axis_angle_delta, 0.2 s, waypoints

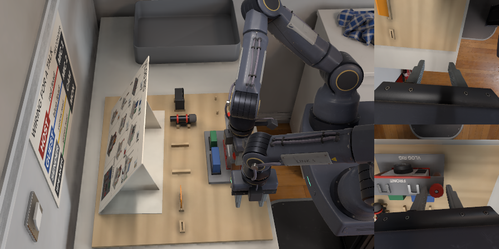R 402 8 137, 0 -1 -100, -9 100 -1, 39. L 399 206 199, 0 0 -100, -100 0 0, 50. Base. Camera 596 826 1263, -3 -64 -77, -100 5 0

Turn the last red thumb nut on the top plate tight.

right position: 0.0 0.0 -0.1; rotation: 0.00 0.01 -1.00 9.0; gripper: 0.2
left position: 0.0 0.0 0.0; rotation: 0.99 0.12 -0.02 0.1
base: 0.0 0.0 0.0
